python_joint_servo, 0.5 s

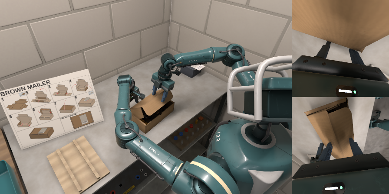R joints 121 17 -110 82 -59 75 -36, 505 -28 156, 9 15 -99, -99 -6 -10, 55. L joints 94 14 -89 53 -81 82 44, 617 65 66, 8 -22 -97, -9 97 -23, 60. Torso joints 312. Base. Camera -18 516 825, 56 -49 -67, -66 -75 0
right.servo_j([2.111, 0.300, -1.927, 1.427, -1.031, 1.313, -0.628])
right.gripper.move(0.055)
left.servo_j([1.640, 0.240, -1.559, 0.918, -1.413, 1.429, 0.770])
left.gripper.move(0.060)
torso.move(0.312)
base.move(0.000, 0.000, 0.000)

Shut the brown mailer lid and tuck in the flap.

right.servo_j([2.135, 0.326, -2.025, 1.598, -1.184, 1.096, -0.491])
right.gripper.move(0.054)
left.servo_j([1.638, 0.240, -1.559, 0.920, -1.411, 1.428, 0.773])
